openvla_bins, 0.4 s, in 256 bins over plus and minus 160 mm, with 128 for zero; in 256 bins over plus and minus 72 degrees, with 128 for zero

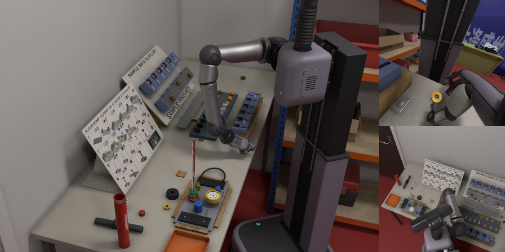R 235 99 1928, 21 46 86, 92 21 -33, 31, tips 13 9 91, 13 70 92, 5 36 62, -8 34 56. Base. Camera 1126, 0 -85 -53

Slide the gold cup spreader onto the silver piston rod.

129 140 138 128 128 128 76 128 131 127 128 124 127 128 128 128 128 128 127 128 128 128
